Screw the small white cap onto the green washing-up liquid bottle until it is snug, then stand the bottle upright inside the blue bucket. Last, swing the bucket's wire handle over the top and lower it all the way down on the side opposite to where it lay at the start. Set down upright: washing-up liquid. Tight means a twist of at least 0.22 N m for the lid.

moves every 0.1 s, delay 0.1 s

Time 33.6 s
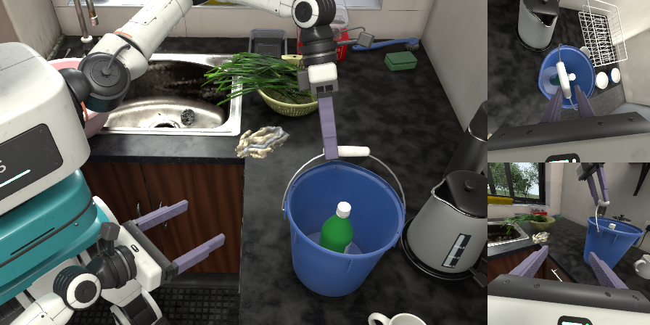C546 R479676378569526567569500428104e384656274 L542645393517585451488452413026e475598476

L500491478510499500500
L500497485510499499500e535534477
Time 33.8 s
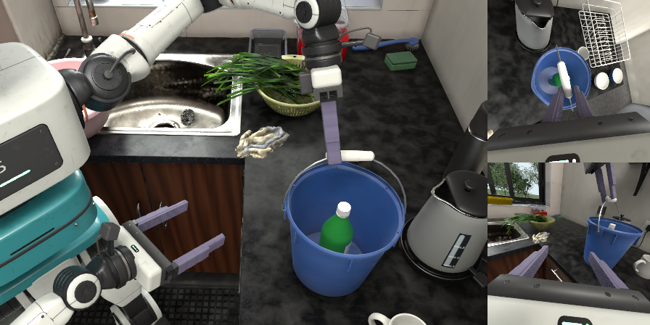C546 R479676377569526567569500428104e384656274 L542643388517588456489457410026e479599474

L501499489510498499500e540556468
L503500493509497499500e539561457
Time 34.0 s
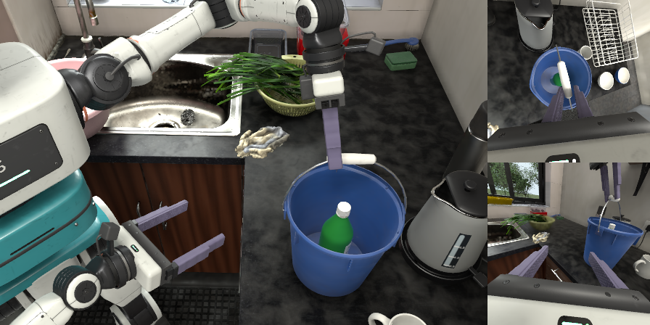C546 R479676378569526567569500428104e384656274 L542643386518591463489465407026e487606469

L502501492510497500500e533546452
L500500490511497500500e526524454
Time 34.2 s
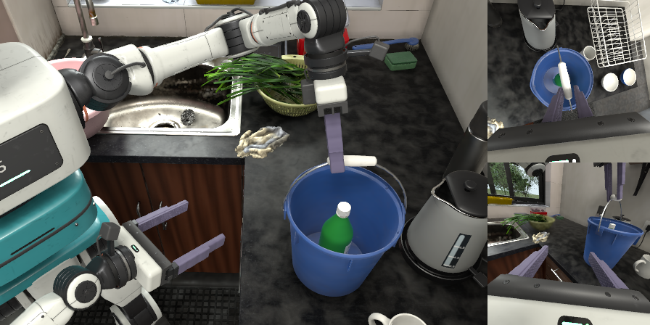C546 R479676378569526567569500428104e384656274 L542643385519593470492471405026e495620460

L500499488512498499500e519501464
L500501489513498499500e513484476
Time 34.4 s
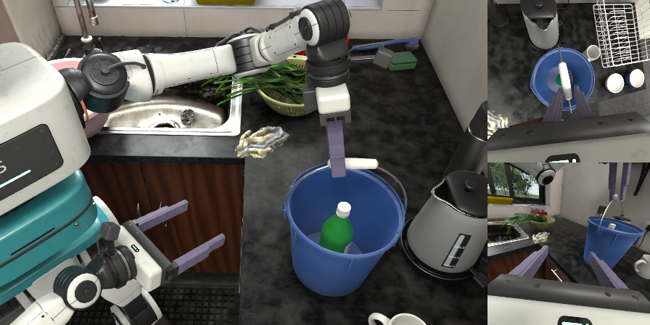C546 R479676378569526567569500428104e384656274 L542643382519596478494479402026e501626450

L500501490512498499500e509475484
Re500498501 L500501489512498499500e507472485
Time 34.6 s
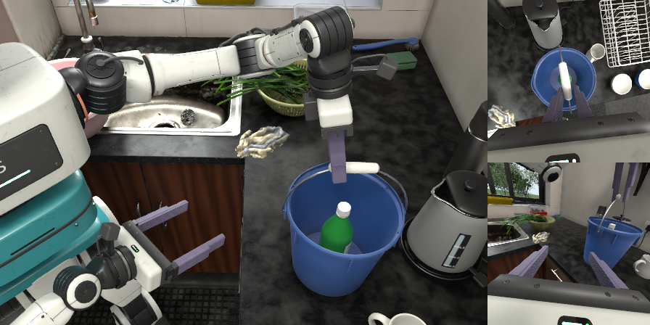C546 R479676378569526567569500428104e384656274 L542643379520597491496491400026e505620443

Re501499500 L500503488513497500500e507470481
L500505486514497500500e506470475
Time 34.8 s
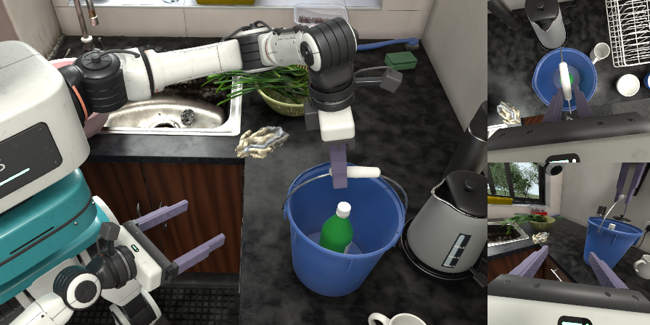C546 R479676378569526567569500428104e384656274 L542643376520598501498501400026e507613438

L500505485514497499500e505472471
L500506483514497499532e504476466
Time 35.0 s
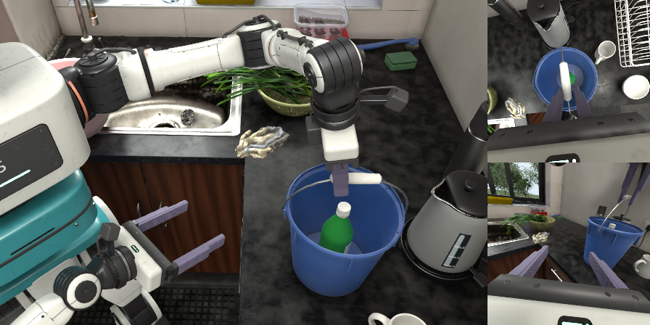C546 R479676378569526567569500428104e385656274 L542644373520597512501512401026e508607432

L499511478514497499500e504483458
L498517474510498499500e502488462
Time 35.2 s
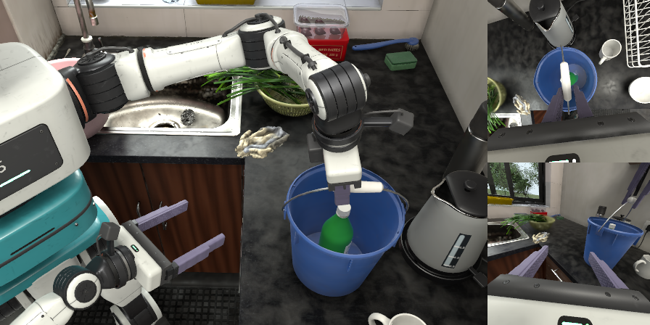C546 R479676378569526567569500428104e385656274 L542646370520596521503520402028e509604427

L498522473e500491472
L498524479501500500500e499493482
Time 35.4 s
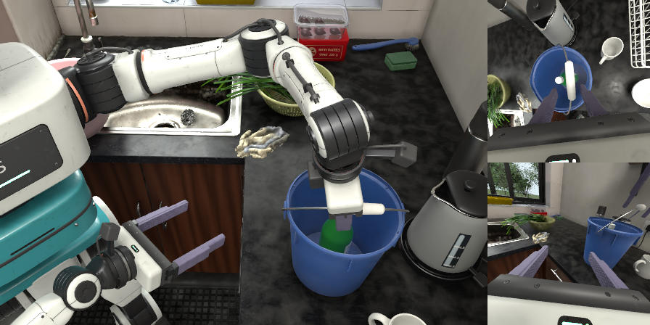C546 R479676377569526567569500428104e385656274 L542650364520594527504527404058e509602418

L497525484e500500488
L497524488e501506493
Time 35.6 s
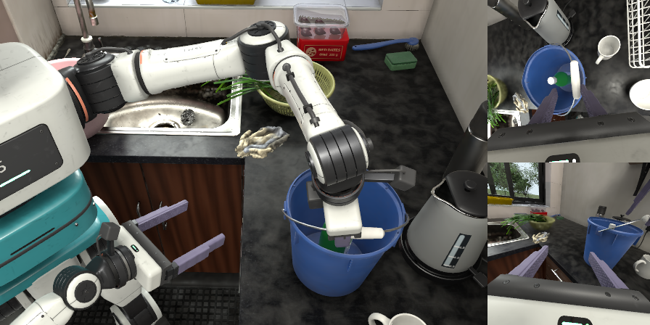C546 R479676378569526567569500428104e385656274 L542655360520594528504528404058e509600414

L497523491e501507495
L498519492
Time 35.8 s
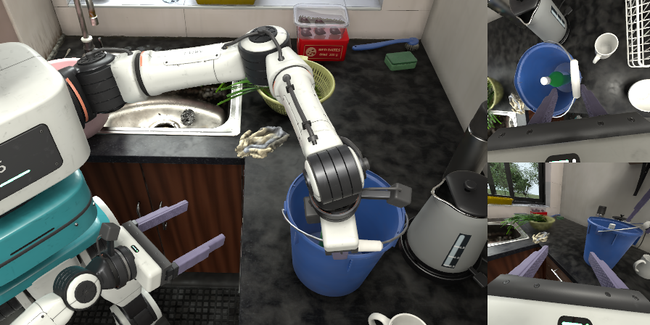C546 R479676377569526567569500428104e385656274 L541661357520594528504528404058e509601412

L499516492
L500512493
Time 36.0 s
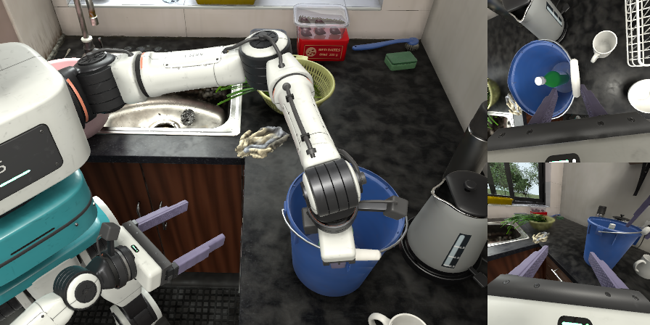C546 R479676378569526567569500428104e385656274 L541665355520594528504528404058e510603409

L500508495
L500504497
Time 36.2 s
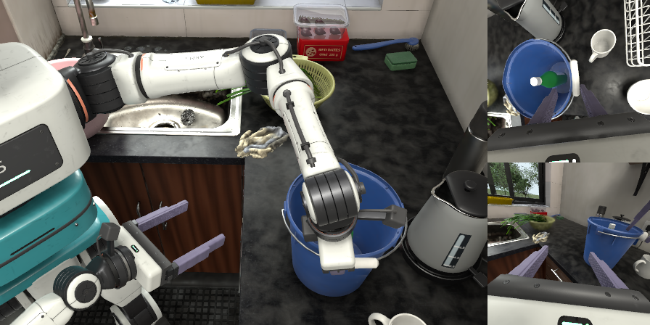C546 R479676378569526567569500428104e385656274 L541667354520594528504528404058e510604409

hold
hold
